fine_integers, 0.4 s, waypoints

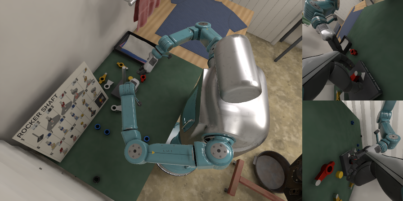R 443 -218 92, 58 -6 -81, 10 99 0, 5, tips 15 37 124, 21 57 125, 5 57 125. L 471 -90 61, 26 -6 -96, 23 97 0, 54, tips 15 -12 124, 21 -81 125, 4 -81 125. Base. Camera 357 414 1012, -2 -44 -90, -97 -20 11
44333,-21754,9202,1312,25124,-415,507,1471,3691,12409,2081,5716,12539,452,5679,12534,47092,-9007,6053,3359,28572,-441,5435,1497,-1190,12403,2071,-8149,12509,414,-8101,12499,0,0,0

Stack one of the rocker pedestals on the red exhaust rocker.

44326,-21750,9208,1311,25123,-417,484,1479,3685,12397,2084,5721,12541,453,5699,12543,45562,-8407,8205,3091,28542,-437,5455,1504,-1192,12404,2069,-8088,12530,420,-8141,12491,-24,-16,1
